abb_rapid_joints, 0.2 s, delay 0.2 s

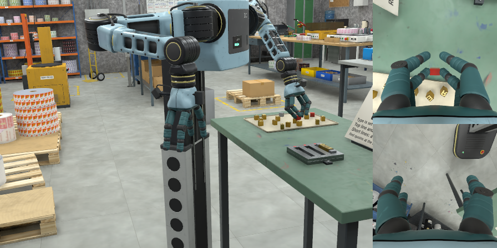R joints 91 147 -103 138 -100 83 82, 150 -481 1071, 0 0 -100, 0 100 0, 112, tips 19 -66 131, 19 66 131, -19 66 131, -19 -66 131. L joints 54 113 -111 133 59 -17 78, 247 367 950, 35 -23 -91, -65 -76 -6, 15, tips 19 16 131, 19 -16 131, -19 -16 131, -19 16 131. Torso joints 858. Base. Camera 627 -1361 1369, -46 85 -25, 88 46 -4
T_ROB_R: MoveAbsJ [91.4,146.6,-102.9,137.6,-99.9,82.7,81.8], vmax, fine, tool0;
T_ROB_R: g_MoveTo 111.7;
T_ROB_R: Set_thumb [18.6,-65.9,131.1];
T_ROB_R: Set_index [18.6,65.8,131.2];
T_ROB_R: Set_middle [-18.6,65.7,131.2];
T_ROB_R: Set_ring [-18.6,-65.8,131.2];
T_ROB_L: MoveAbsJ [53.7,113.2,-111.4,132.5,58.5,-16.8,78.3], vmax, fine, tool0;
T_ROB_L: g_MoveTo 15.1;
T_ROB_L: Set_thumb [18.5,15.6,131.1];
T_ROB_L: Set_index [18.6,-15.7,131.2];
T_ROB_L: Set_middle [-18.6,-16.2,131.5];
T_ROB_L: Set_ring [-18.6,16.4,131.2];
Set_torso [858.2];
Set_base [0.0,0.0,0.0];

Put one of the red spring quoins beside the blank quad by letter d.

T_ROB_R: Set_thumb [18.6,-65.8,131.2];
T_ROB_R: Set_index [18.6,65.7,131.2];
T_ROB_R: Set_ring [-18.6,-65.7,131.2];
T_ROB_L: MoveAbsJ [69.9,89.6,-120.7,136.7,28.6,-37.0,117.0], vmax, fine, tool0;
T_ROB_L: g_MoveTo 15.4;
T_ROB_L: Set_thumb [18.5,15.8,131.1];
T_ROB_L: Set_index [18.6,-15.2,131.7];
T_ROB_L: Set_middle [-18.6,-7.2,128.5];
T_ROB_L: Set_ring [-18.6,7.4,128.2];
Set_base [-0.1,-0.1,0.0];
